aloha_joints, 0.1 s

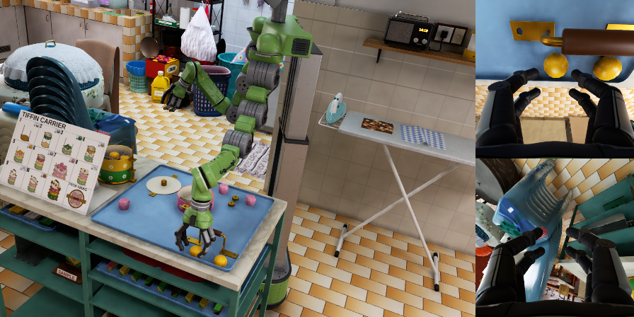R joints 9 14 -16 138 132 131 4, 516 -266 953, 52 -9 -85, -39 86 -33, 35, tips 18 -26 147, 18 25 146, -18 25 146, -18 -26 146. L joints 70 31 25 43 145 110 52, 286 752 861, 6 13 -99, -92 39 0, 50, tips 18 33 146, 18 -33 146, -18 -32 146, -18 33 147. Torso joints 721. Base. Camera 255 1835 1761, -6 -89 -46, -99 1 11
[1.220, 0.543, 0.430, 0.755, 2.530, 1.924, 0.900, 0.40, 0.018, 0.033, 0.146, 0.018, -0.033, 0.146, -0.018, -0.032, 0.146, -0.018, 0.033, 0.147, 0.153, 0.240, -0.275, 2.403, 2.299, 2.290, 0.078, 0.28, 0.018, -0.026, 0.147, 0.018, 0.025, 0.146, -0.018, 0.025, 0.146, -0.018, -0.026, 0.146, 0.721, 0.000, 0.000, 0.000]

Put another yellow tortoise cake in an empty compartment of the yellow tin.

[1.221, 0.543, 0.401, 0.754, 2.554, 1.876, 0.923, 0.36, 0.018, 0.030, 0.146, 0.018, -0.030, 0.146, -0.018, -0.030, 0.146, -0.018, 0.030, 0.147, 0.154, 0.239, -0.275, 2.403, 2.299, 2.289, 0.078, 0.28, 0.018, -0.026, 0.147, 0.018, 0.026, 0.146, -0.018, 0.026, 0.146, -0.018, -0.026, 0.146, 0.721, 0.000, 0.000, 0.000]
